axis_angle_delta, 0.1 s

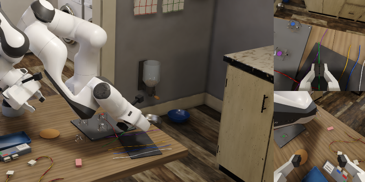R 345 -66 1072, 61 47 -64, 62 -79 1, 80. L 518 284 945, -7 67 -74, 99 12 1, 1. Camera 1770 -832 1823, -68 61 -40, 65 76 4

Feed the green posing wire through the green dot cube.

right position: 0.0 0.0 0.0
left position: -1.5 -1.5 -0.1; rotation: -0.06 0.02 1.00 9.5; gripper: 0.3
